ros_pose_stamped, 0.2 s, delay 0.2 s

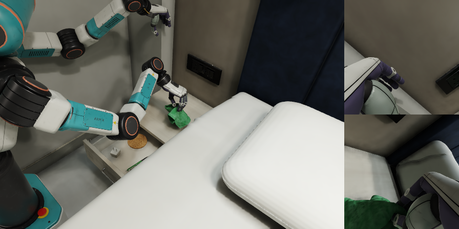R 724 -206 237, -13 -22 -97, 60 -79 10, 4, tips 15 38 122, 21 57 122, 4 57 124, -12 49 119, -28 52 106. L 819 0 512, 26 0 -97, -97 0 -26, 60, tips 15 -10 122, 21 -85 123, 4 -85 123, -12 -86 120, -27 -87 105. Camera 28 -778 1035, 55 48 -69, 69 -73 4
right_pose: {position: {x: 0.7236, y: -0.2057, z: 0.2366}, orientation: {x: 0.941, y: 0.312, z: -0.099, w: 0.084}}
right_gripper: {position: 0.0042}
right_thumb: {thumb_x: 0.0149, thumb_y: 0.0376, thumb_z: 0.1223}
right_index: {index_x: 0.0211, index_y: 0.0570, index_z: 0.1216}
right_middle: {middle_x: 0.0040, middle_y: 0.0566, middle_z: 0.1237}
right_ring: {ring_x: -0.0123, ring_y: 0.0495, ring_z: 0.1193}
right_little: {little_x: -0.0280, little_y: 0.0522, little_z: 0.1062}
left_pose: {position: {x: 0.8194, y: -0.0004, z: 0.5118}, orientation: {x: -0.701, y: 0.701, z: -0.093, w: 0.092}}
left_gripper: {position: 0.0602}
left_thumb: {thumb_x: 0.0150, thumb_y: -0.0101, thumb_z: 0.1222}
left_index: {index_x: 0.0209, index_y: -0.0852, index_z: 0.1229}
left_middle: {middle_x: 0.0039, middle_y: -0.0852, middle_z: 0.1230}
left_ring: {ring_x: -0.0124, ring_y: -0.0856, ring_z: 0.1198}
left_little: {little_x: -0.0275, little_y: -0.0866, little_z: 0.1051}

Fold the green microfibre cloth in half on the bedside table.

right_pose: {position: {x: 0.7538, y: -0.2178, z: 0.2495}, orientation: {x: 0.953, y: 0.245, z: -0.092, w: 0.154}}
right_gripper: {position: 0.0000}
right_thumb: {thumb_x: 0.0169, thumb_y: 0.0524, thumb_z: 0.1164}
right_index: {index_x: 0.0202, index_y: 0.0491, index_z: 0.1187}
right_middle: {middle_x: 0.0043, middle_y: 0.0521, middle_z: 0.1219}
right_little: {little_x: -0.0279, little_y: 0.0523, little_z: 0.1062}
left_pose: {position: {x: 0.8195, y: -0.0004, z: 0.5116}, orientation: {x: -0.701, y: 0.701, z: -0.093, w: 0.091}}
left_gripper: {position: 0.0603}
left_thumb: {thumb_x: 0.0150, thumb_y: -0.0094, thumb_z: 0.1220}
left_index: {index_x: 0.0209, index_y: -0.0849, index_z: 0.1226}
left_middle: {middle_x: 0.0039, middle_y: -0.0854, middle_z: 0.1230}
left_ring: {ring_x: -0.0126, ring_y: -0.0860, ring_z: 0.1199}
left_little: {little_x: -0.0276, little_y: -0.0861, little_z: 0.1053}
